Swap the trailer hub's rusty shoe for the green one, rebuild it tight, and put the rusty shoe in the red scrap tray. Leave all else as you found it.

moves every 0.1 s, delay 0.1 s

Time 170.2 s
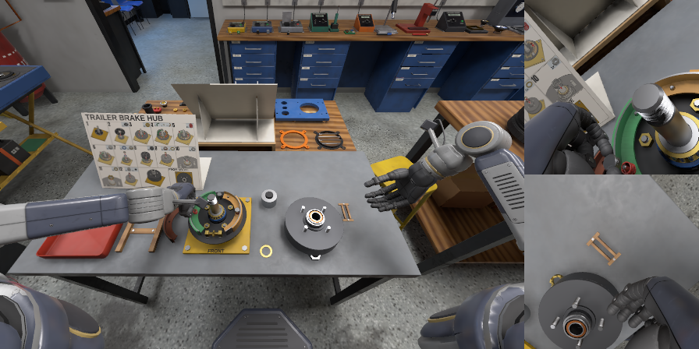C549 R575616332410544496543590507064t515508624i521586626m504586625r488586622l472589609e621590257 L444644336500600500500500400005t518467606i518440608m506455564r490457557l479458552e379560276 E500550

hold
hold
L500505499
L500509499
L500510499
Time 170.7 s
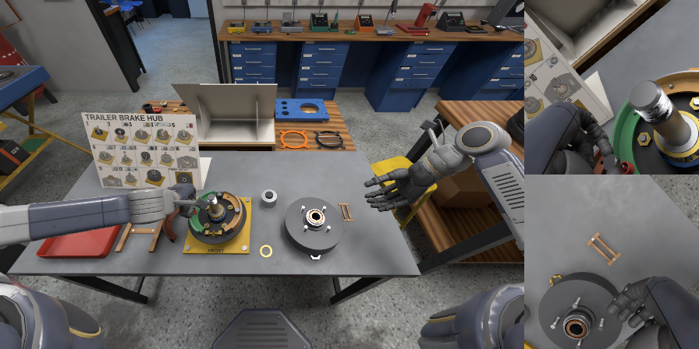C549 R575616332410543496543590507064t515508624i521586626m504586625r488586622l472589609e621590257 L444646336500600500500500400005t518467606i518440608m506455564r490457557l479458552e379563277 E500550

L501509499
L500507499
L500505499
hold
L500501499
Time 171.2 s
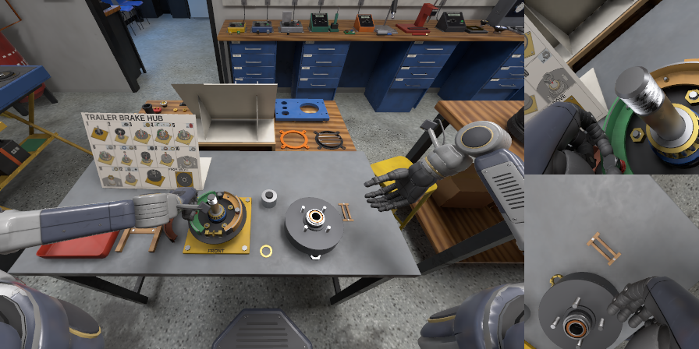C549 R575616332410543496543590507064t515508624i521586626m504586625r488586622l472589609e621590257 L444650336500600501500501400005t518467606i518440608m506455564r490457557l479458552e379566277 E500550

hold
L499500499
Lt500498499i500503499
Lt500499500i500501500
Lt500501500i500499500
Lt500502500i500498500
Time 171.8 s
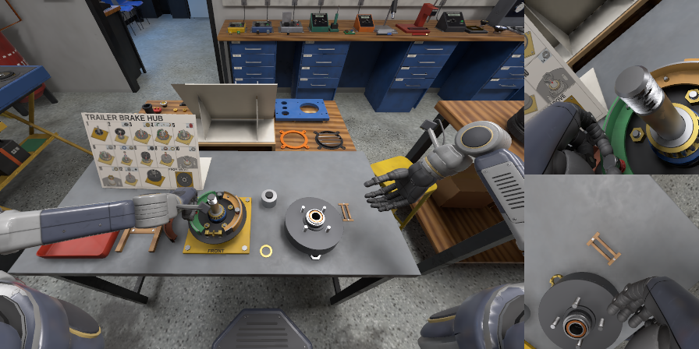C549 R575616332410543496543590507064t515508624i521586626m504586625r488586622l472589609e621590257 L444650336500600501500501400005t518467606i518440608m506455564r490457557l479458552e379566277 E500550

Lt500504500i500497499
Lt500504501i500497500
Lt500502500m500500501r500500501l500500501
Li500498501m500501505r500500502l500500503
L500498499m500500506r500503504l501502505
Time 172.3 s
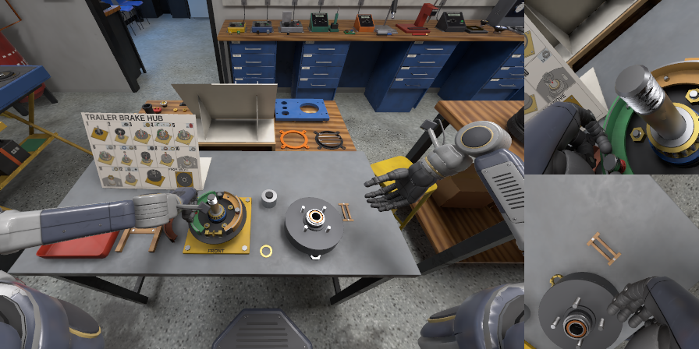C549 R575616332410543496543590507064t515508624i521586626m504586625r488586622l472589609e621590257 L444650336500600500500500400012t518472607i518436607m506455564r490457558l479458552e379566277 E500550

L500492499500501500500t499500500i499499500m500500506r500501503l501502504e501489503
L500486500m500501505l500501502
L500489500r500500502l500500502
Lm500500502
L500499499m500500501r500500502l500501502
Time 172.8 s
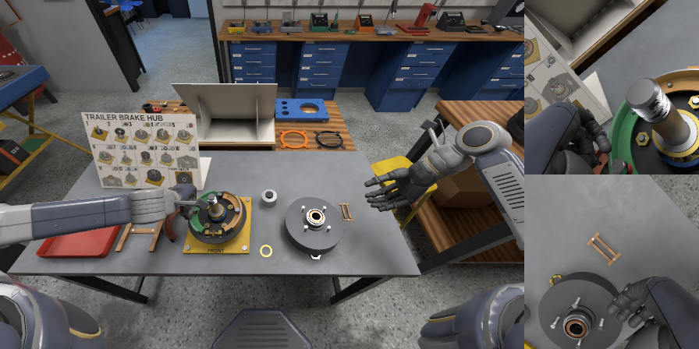C549 R575616332410543496543590507064t515508624i521586626m504586625r488586622l472589609e621590257 L444646336500600500499500400012t517472606i517434608m506456573r490459562l479460557e379561277 E500550

Lt500496500i500504500r500501503l500501502
Lt500495500i500505500
Li500505500
Li500505500
Lt500499500i500505500
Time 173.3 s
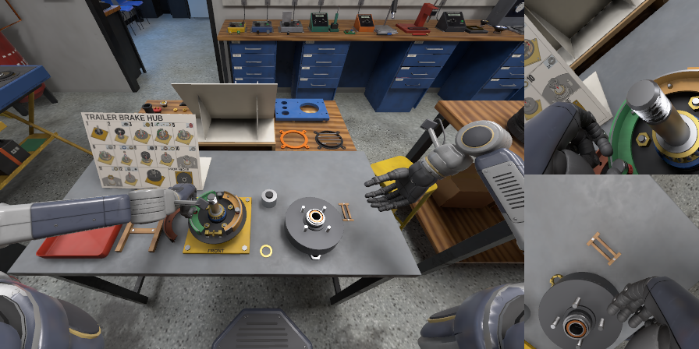C549 R575616332410543496543590507064t515508624i521586626m504586625r488586622l472589609e621590257 L444646336500600500499500400004t517467606i518440608m507457574r490460566l478461560e379561277 E500550

Lt500498500i501505500
Lt500497500i501505500
Lt500497500i501505500
Lt500497500i500505500
Lt500497500i500503499
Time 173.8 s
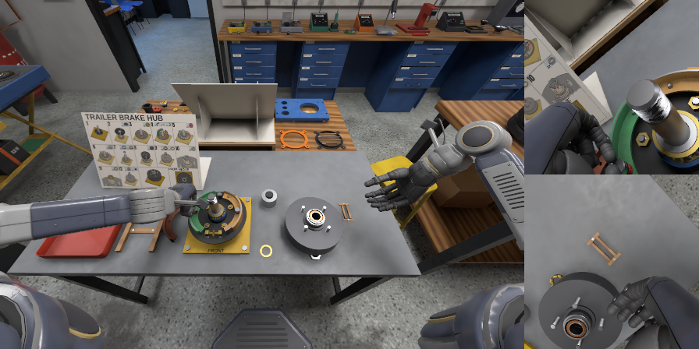C549 R575616332410543496543590507064t515508624i521586626m504586625r488586622l472589609e621590257 L444646336500600500499500400000t517464607i519447608m507456574r490460566l478461560e379561277 E500550

L500500499t500497500
L500504499t500496500
L499507499t500495500
L499508499t501498498i501503498
L499508499t501498498m500500498r500499498l501499498
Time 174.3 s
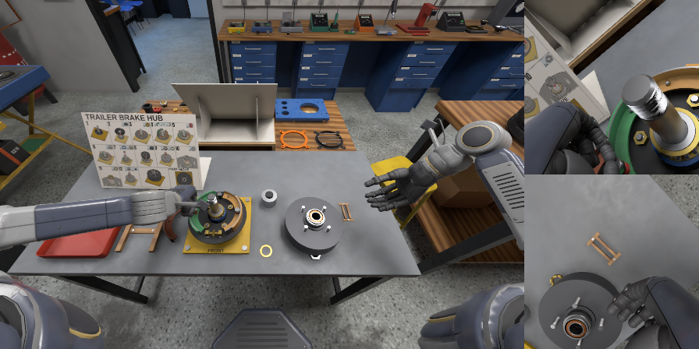C549 R575616332410543496543590507064t515508624i521586626m504586625r488586622l472589609e621590257 L444647336500600501499501400000t517460607i519448608m507457574r490460566l478461560e379563277 E500550

L499510499499500500500t502491494i502510494m500500497r500500497
L499511499t503483489i503516489m500500497r500500497l501500497
Lt504478486i504520486m500500497r500500497l500500497
L499509498i504519487m500500497r500500497
L499501498m500500497r500500497l500500498
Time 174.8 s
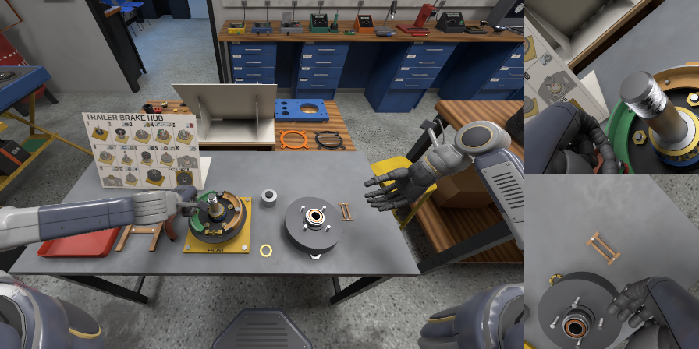C549 R575616333410543496543590507064t515508624i521586626m504586625r488586622l472589609e621590258 L444648337500600501499501400000t517460604i520450605m507456570r490460562l479461556e379564278 E500550

Re500500499 L499492498m500500497r500500497l501499498e500489501
L499484498m500500497l501499498e500483500
L500479498t504478484i505520484m500500497r500499498l500499498e501481500
L500486497m500500497r500499498l500500498
Lm500499498l500499498
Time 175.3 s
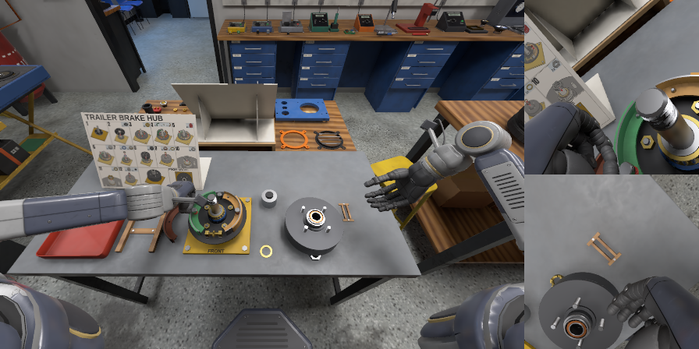C550 R575616332410544496543590507064t515508624i521586626m504586625r488586622l472589609e621591257 L444642336500600500499500400000t517459606i519450607m507456565r490459558l479459553e379558277 E500550

Lt504479485i504518485m500499498r499499499
Lt504480485m500499499r499499499l500499499
L500500500t504481487i504517487m500499499r500499499
Lt503485490i503513490m500499497r500499498l500499498
Lt502490493i502509493r500499498
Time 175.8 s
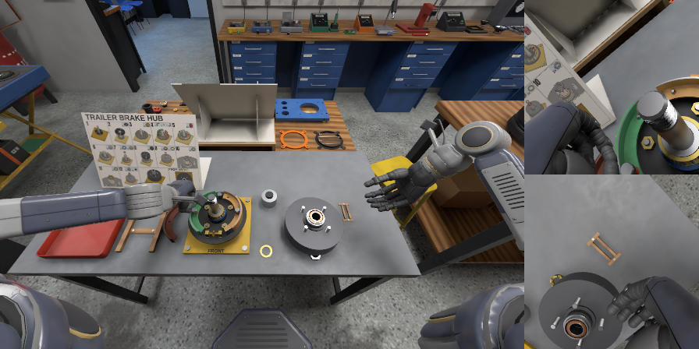C550 R575616332410543496543590507064t515508624i521586626m504586625r488586622l472589609e621591257 L444642336500600500499500400000t517459606i520450607m507455562r490458556l478458551e379557277 E500550

Lt501494495i501505496r500499498l500499498
Lt501497497i501502498m500499498r500499498
Lt501501501i500498503m500501501r500500499
Lt500512512i497481516m499506517r500506507l501503502
Lt498535520i497458520m498486553r499503541l504509520
Lt498546514i502450510m497454561r496468566l502497547
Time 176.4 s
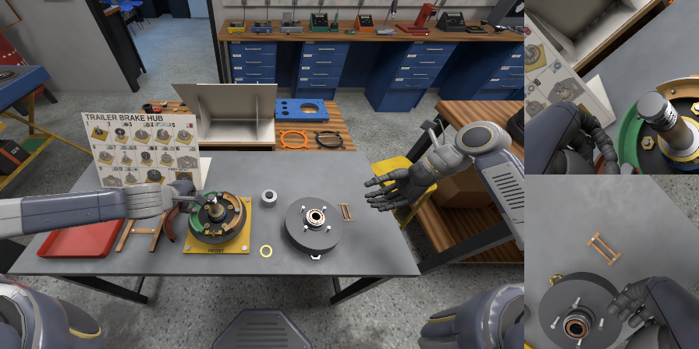C549 R575616332410543496543590507064t515508624i521586626m504586625r488586622l472589609e621591257 L444642336500600500499500400000t518463609i519444614m507457564r490459555l478458549e379557277 E500550

Lt499537504i502467499m498440544r496437557l495459555
Lt499519498i504485496m499453514r498439526l491434533
Lt499509499i502493498l494447507
Lt499505499i502496499m500490499r501485498l497475495
Lr500492498l499490495
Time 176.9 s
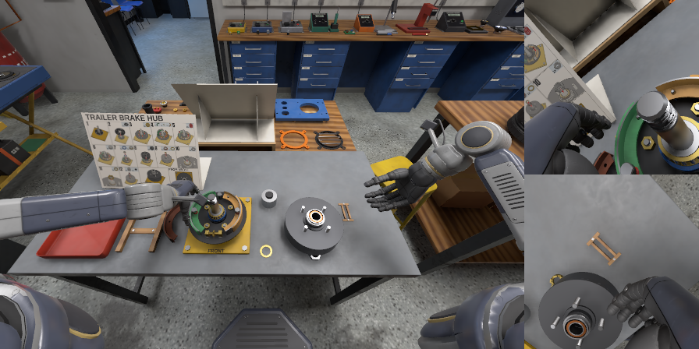C549 R575616332410543496543590507064t515508624i521586626m504586625r488586622l472589609e621591257 L444642336500600500499500400096t515510623i521394624m504398626r487401623l473407607e379557277 E500550

Lt500501500l499494497
R500501499t500503500i500497500m500497500r500498500l501497500 L500498497t500491502i500504502m500504500r500503499l499499500
R500507497t500510500i500496500 L500493489t500487502i500512502m500512500r500512500l500507504
R501514496t500502500i500498500l500499500 L501487479t500488501r500513500
R502521494501500501500t501512499i500494500m500496500l500499500 L503480468t500488500i500511500m500511500r500513500l501509504
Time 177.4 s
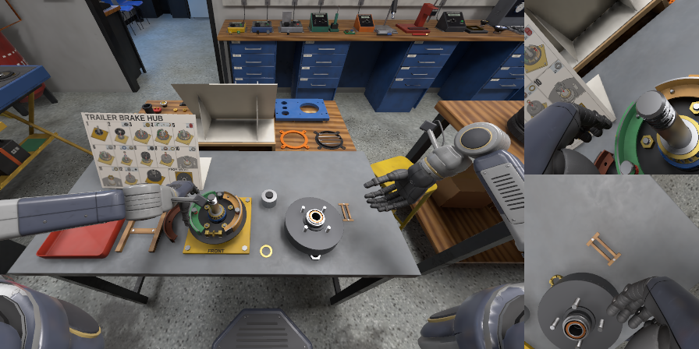C550 R575618332410543496543590507058t515511624i521584626m504584625r488585622l473586609e620591256 L444640334500600500499500400092t515505624i521399626m504399626r487399621l472399604e379556276 E500550

R503526493t500497500i500501500m500500501l500499500 L506474460500500499500t500489500i500509499m500511500r500511500l500510503e496481480
R503524493501500500500t500496500i500501500m500501500 L511473460497496497500t500495500i500509500m500510500r500505500l500509502e498479487
R502517495 L515476466494492495500t500495500i500504500m500505500r500504500l500504501e501484497
R501509498 L518482478492490493500t500499500i500500499m500500499l500501500e504491508
R499503500500500500500 L520488490491488492500t501488499i500505499m500502499l500501500e507498519
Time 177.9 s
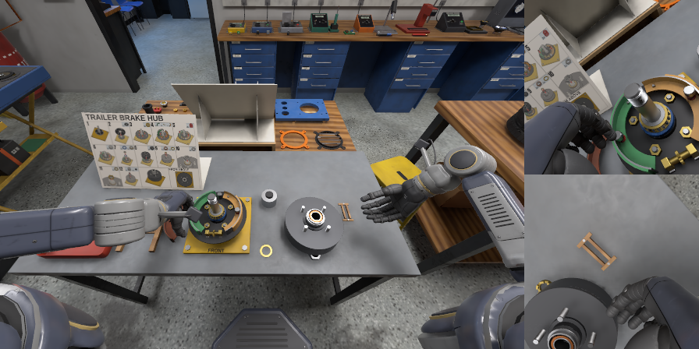C549 R576630329410543496542590509057t515512624i521583626m504584625r488585622l473585609e618598252 L449627315504600496505496400063t515492625i521415626m504415626r487414621l472413609e377548268 E500550

L520492497491487491500t500499500i500502500m500502500e508503522
L520495500491487491500t501489499i500507500m500505500e508506522
R500499498 L519496502491487491500t500504500i500499500m500501500e507508520
L519497504491488491500m500499500e508509519
L519497504491488491500e508509518
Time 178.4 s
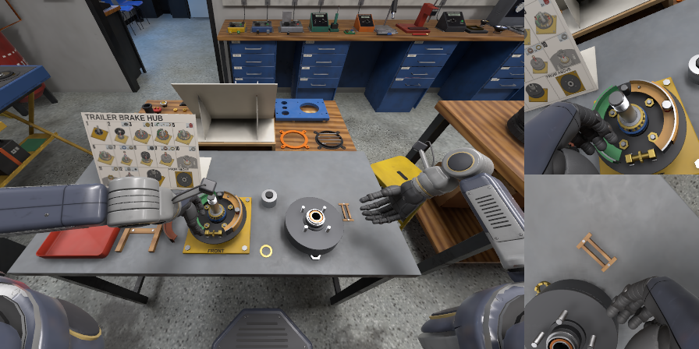C550 R576630329410542496542590509058t515511624i521583626m504584625r488585622l473585609e618598251 L461623313523596483527477407049t516483624i521420625m504418625r487416621l472414609e381550278 E500550

L518498504491487491500e507511516
L518498505492487491500e508512515
L518498504492487491500e509510514
L518498504491487491500e506511512
L518498504491487491500e508511512
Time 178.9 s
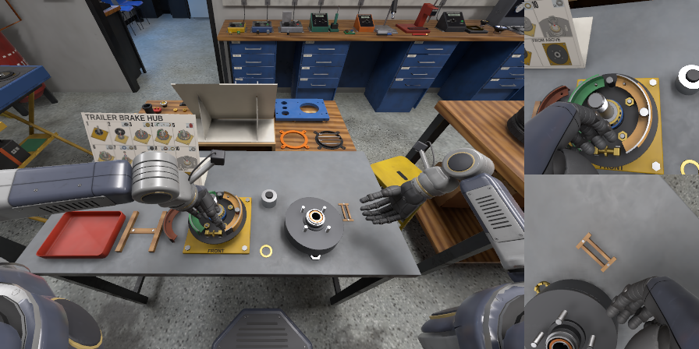C549 R576631329410543496542590509058t515511624i521583626m504584625r488585622l473585609e618598251 L472621315544586476543456421058t515489624i521417625m504417625r487416621l472414609e385555287 E500550

L518498503492487491500
L518498503492487491500
L518498503491488491500
L518498503491488491500
L519498504492487491500
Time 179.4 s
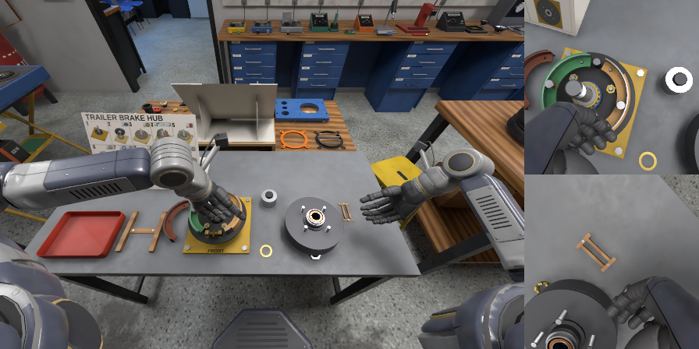C549 R576630329410543496542590509058t515511624i521583626m504584625r488585622l473585609e618598251 L485620318566571476551434445058t515489624i521417625m504417625r487416621l472414609e390564294 E500550

L518499504492487491500
L519500503492487491500e507511507
L519500504491487491500e508511507
L520503505491487491500e511514508
L522507507492487491500
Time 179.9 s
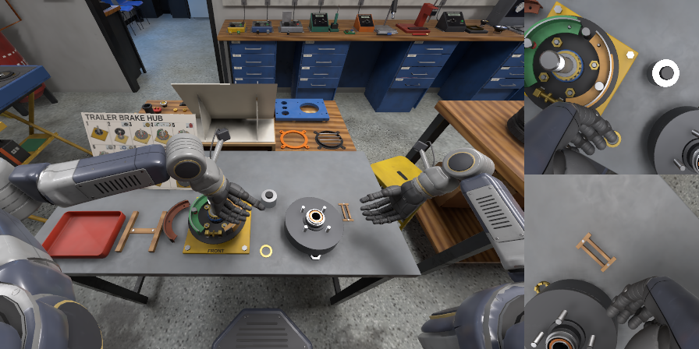C549 R576631329410543496542590509058t515511624i521583626m504584625r488585622l473585609e618599251 L496619321582554484549418471058t515489624i521417625m504417625r487416621l472414609e394571298 E500550

L525515511492488492500
L526521515493489493500
L520523515496493495500
L512520511
L505512505500499500500
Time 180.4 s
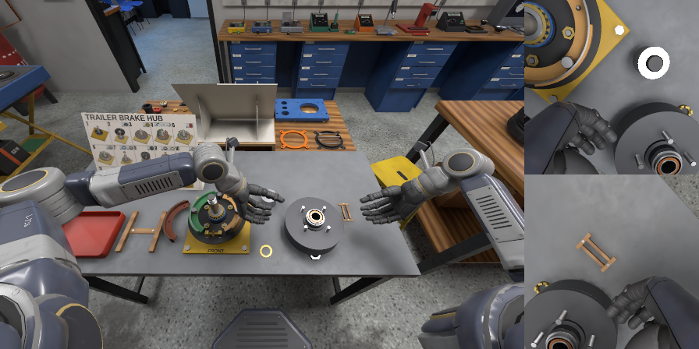C550 R576631329410542496542590509058t515511624i521583626m504584625r488585622l473585609e617598251 L509628328590543494542410490058t515489624i521417625m504417625r487416621l472414609e401581302 E500550

hold
hold
hold
L499499500
Le500497501
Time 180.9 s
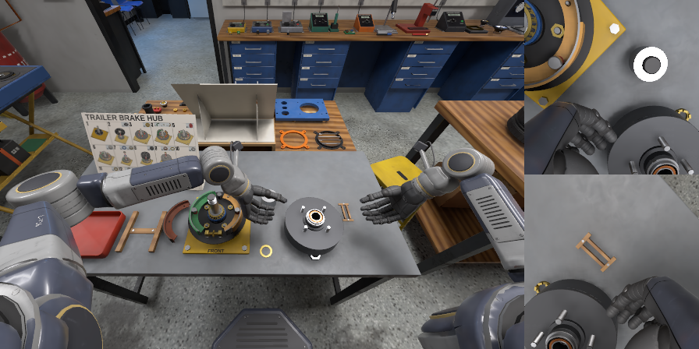C549 R576630329410542496542590509058t515511624i521583626m504584625r488585622l473585609e618598251 L510631330590543494542410491058t515489624i521417625m504417625r487416621l472414609e403582303 E500550

hold
hold
R498508499 L501508498
R496518499 L503518498
R493529499e494511498 L506529499e507515500
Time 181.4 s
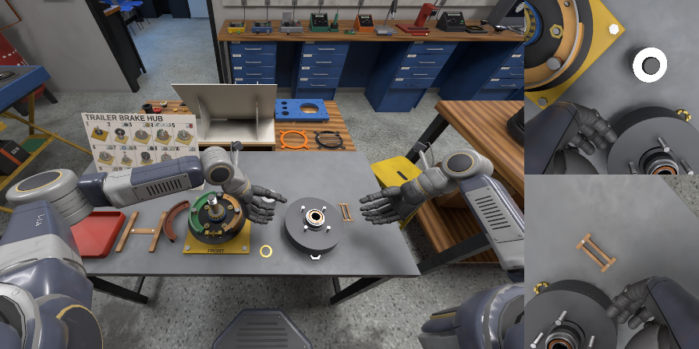C549 R576632329410543496542590509058t515511624i521583626m504584625r488585622l473585609e617599251 L511632330590543494542410490058t515489624i521417625m504417625r487416621l472414609e404583303 E500550

R492538499e492514498 L507538499e510518500
R492541499e490516498 L507541499e511520499
R492539499e489515499 L507540499e511520498
R493531498e491512500 L506532498e510516499
R494522498 L503522498e507510499
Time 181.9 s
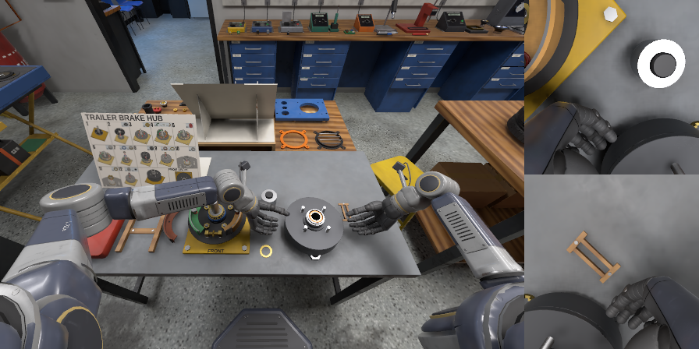C550 R572652329409542496542591509058t515511624i521583626m504584625r488585622l473585609e612607249 L515652330590542494542410490058t515489624i521417625m504417625r487416621l472414609e409593302 E500550

R497511499 L501511499e504505500
hold
hold
hold
hold
hold
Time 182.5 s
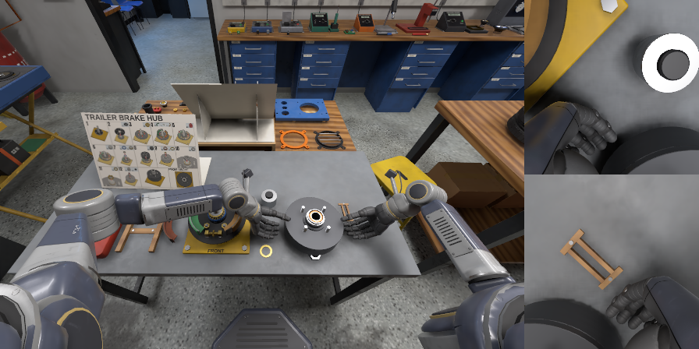C550 R571658329410542496542590509058t515511624i521583626m504584625r488585622l473585609e611609249 L516659329590543494542410490058t515489624i521417625m504416625r487416621l472414609e411595302 E500550

hold
R500498500
hold
R499499499
hold
R498500499 L500500499
R494504499 L504503499500500499500
R490507498 L508505499
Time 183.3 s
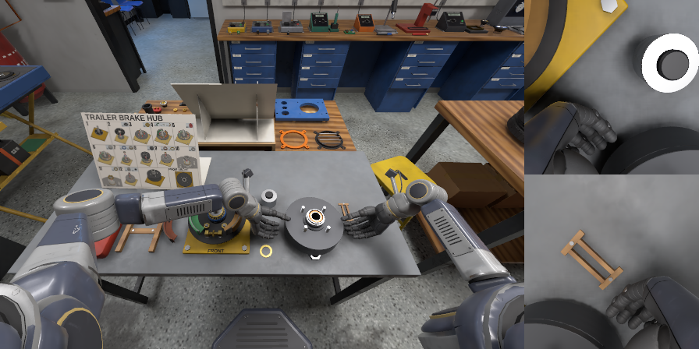C549 R571658329410543496542590509058t515511624i521583626m504584625r488585622l473585609e610610249 L516659330590542494542410491058t515489624i521417625m504416625r487416621l472414609e412596302 E500550

R489505499 L510504499
R490503499500500501500 L510503499
R490502499500499502500 L508502499500500498500
R490501499500499504500 L507501499500500496500
R488501499500500505500m500503501 L509501499500500494500
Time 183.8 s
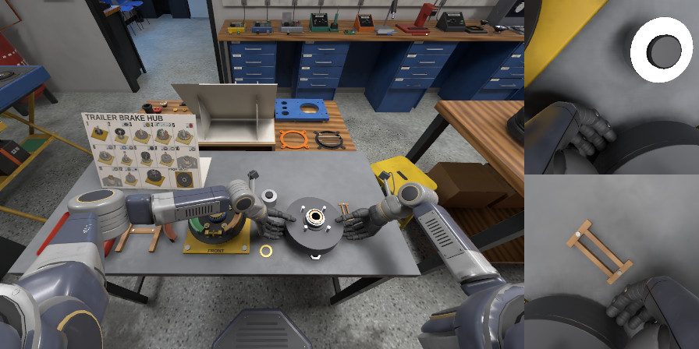C549 R567661329409542496541591509057t515511624i521583626m504581625r488585622l473585609e609611250 L521661330591542494541409491057t515489624i521416625m504419625r487416621l472414609e415597304 E500550

R486502499500500507500i500499500 L512501498500500493500i500501501m501498501
R483502499499499508500i500498500 L516500498500500492500m501497501e505508498
R480501499499498508500t500504500i500495500r500496500l500497500 L519500498500500492500t500495500i500506500m501498501r500504500l500504500
R479502499500498508500t500505500i500489500r500495500l500496500 L519500498500500492500r500505500l500505500
Rt500505500m500500501r500495500l500496500 Lt500495500r500505500l500505500
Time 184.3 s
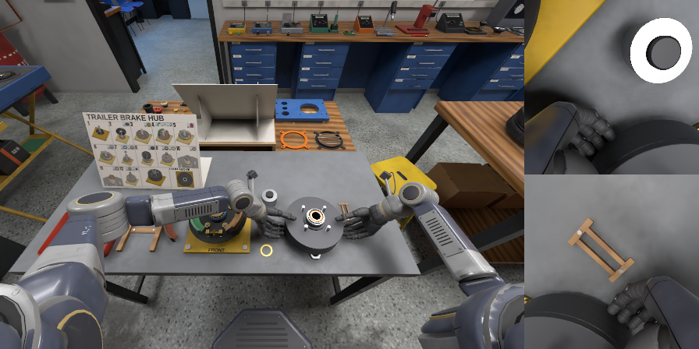C549 R567660330408539497539592508060t515511624i521587625m504585624r488584622l473585609e609612251 L522660331592538495538408491058t515488624i520414625m503417624r487417621l472416609e415598304 E500550

Rt500504500m500501501r500495500l500496500 Lt500496500r500505500l500504500
Ri500497500m500500501r500501500l500501500
Rt501515498i500490500m501496501
Rt502530492i500481499m501492500
Rt504538486i500474497m501488499
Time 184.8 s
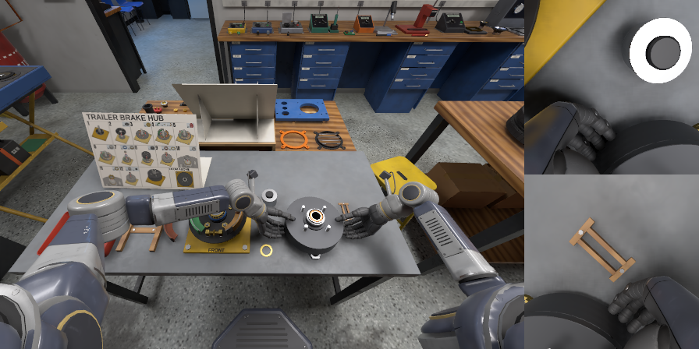C549 R567660330408539497539592509047t516525623i520587625m503585624r488580622l473582609e609612251 L522660331592539495539408492052t515482624i520414625m503416624r487424621l472422609e415598304 E500550

Rt503529488
Rt503531487i500471496m501484499r500496500l500496500 Lt500496500i501504501m501500502r500497500l500497500
Rm501483499r500495500l500495500 Lt501483497i500511500m502504501
Lt502469491i500520499m502508500
Rt503528489i500473497r500497500 Lt503464485i500526497m502511499
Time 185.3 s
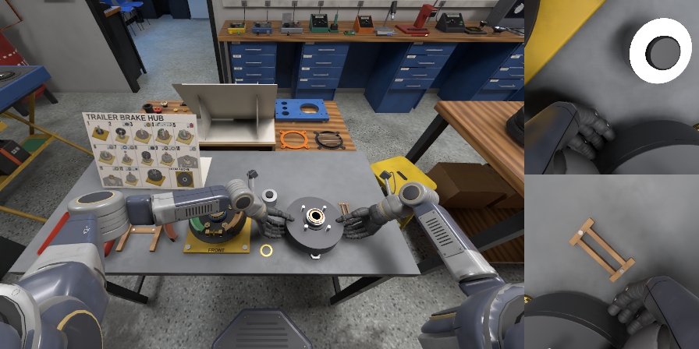C549 R567660330408539497539592509041t516529623i520585625m503585624r488576622l473578609e609612251 L522660331592539495539408492043t516473623i520415625m502416624r487421621l472419609e415598304 E500550

Rt502524491i500476497m501485499 Lt503467486
R480502498t502521493i500478498m501486499 Lt504466486i500527496m502514499r500503500l500503500
R480499498t501518494i500480498m501487499 L518498497t503467486m502515499
R480496498t501516495i500481499m501488500 L518494497t503470488i500526497m502514499r500503500
R480492498499498509500t501515495l500499500 L518491497501501490500t502476491i500523498m502513499
R480488498500498510500t501516495i500479498m501486499 L517487497501501489500t502480493i500521498m502513499
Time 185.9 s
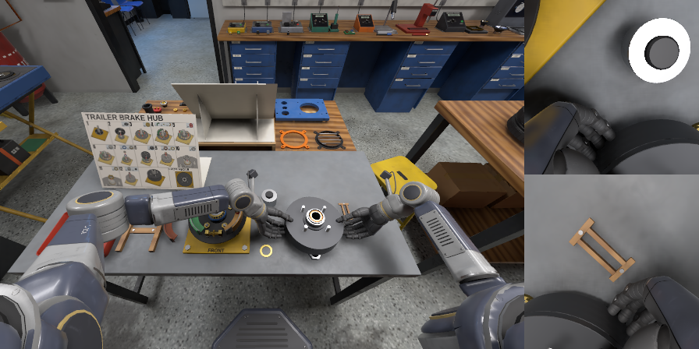C549 R567659330408538497538592508041t516531622i520587625m503587625r488575622l473577609e608612250 L521659330592539495538408492041t516470623i520414625m502414624r487424621l472422609e415598303 E500550

R481486498t502521492i500474497m501482498 L517483496501501489500t502483494l500501500
R481484497501499509500t503525489i500469496m501478497e499500501 L516481496501500489500t502484494i500525498
R481481497t503524488i500466495 L515477495t502480491i500531497m502522497
R481478496t503521489m501474496 L515473494t503479490i500535496m502525497
R481475496 L515471494t502480490e502496503
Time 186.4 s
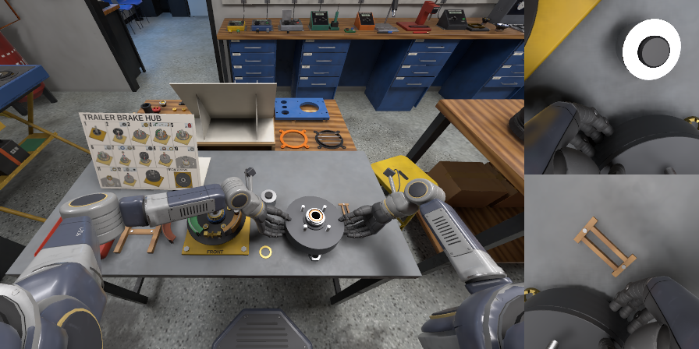C550 R566653328407535496535593507037t516541620i520592625m503593626r487579622l473576609e609610247 L521654329593536494535407492038t517459620i521407625m502407626r487418622l472423609e411597300 E500550

R481476497 L515472494i500537496e502496503
R481483498 L515478495i500537495
hold
hold
hold
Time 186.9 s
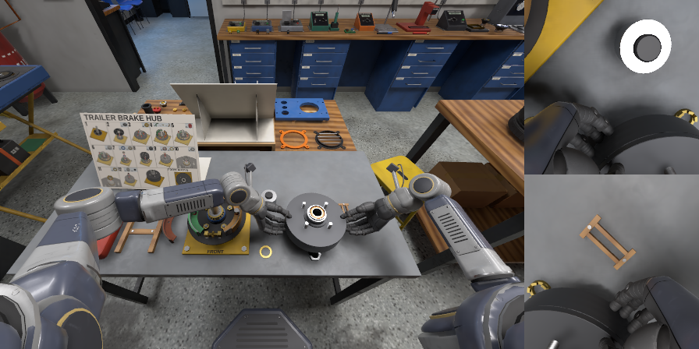C550 R566650328407535496535593507037t516541620i520593625m503594626r487579622l473576609e610609248 L521651329593536494535407492037t517459620i521407625m503406626r487418622l472423609e411595301 E500550

R481484497 L514480495
R481475496 L514472494
R480467496 L513463495502500491500
R477461497 L511457495e497491503
R473455498502499507500t503519490 L506451496e495487503
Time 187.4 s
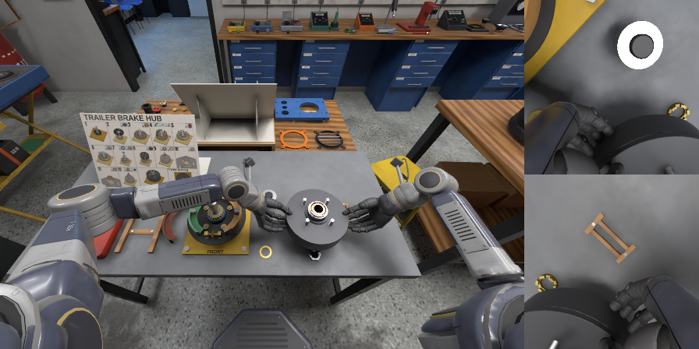C550 R565642328407536497535593507037t516542619i520593625m503594626r487579622l473576609e611607248 L520643329593535495535407492037t517459620i521407625m503406626r487418622l472423609e410593302 E500550

R469453497 L501449496e491487500
R464453497 L496449496502501491500e488489496
R460455498502498507500 L492451496e485491493
R456458498 L488454496e484492490
R453461498 L485457497501500491500e483494487
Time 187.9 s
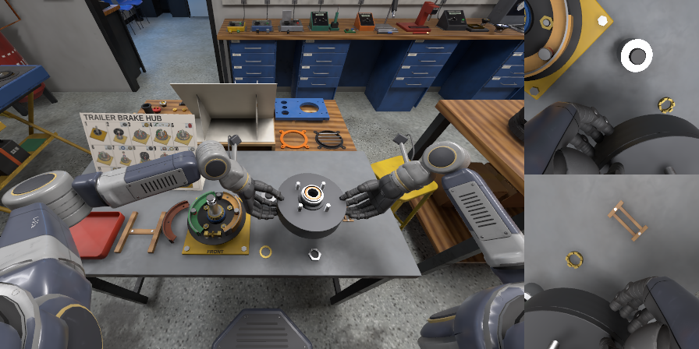C550 R556621329407536496536593508037t516542619i520593625m503594626r487579622l473576609e615600254 L511622330593535495535407491037t517458619i521407625m503406626r487418622l472423609e402582301 E500550

R450465498 L482462498e481496484
R447470497 L479467497
R444476497e492496529 L476473497
R442480498 L474478498
R441486498 L473484497
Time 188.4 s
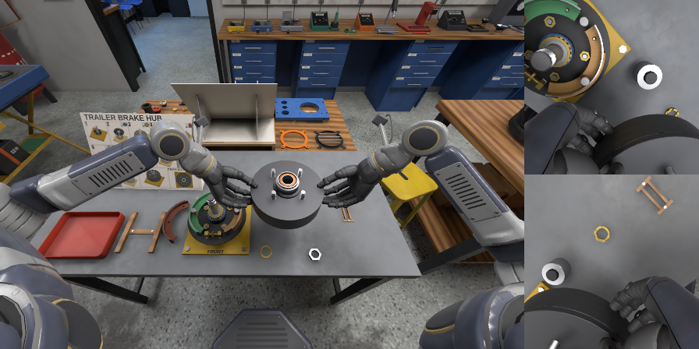C550 R537609330407536496536593509037t516542619i520593625m503594626r487579622l473576609e615595267 L492610331594535495534406492037t516458619i521406625m503406626r487418622l472423609e390577290 E500550

R440490497m502473496 L472487498
R441491497 L473489498e488510474
R442491497 L474490498e490508476
R442492497 L474491497e492511476
R442492497 L474491497e494511478
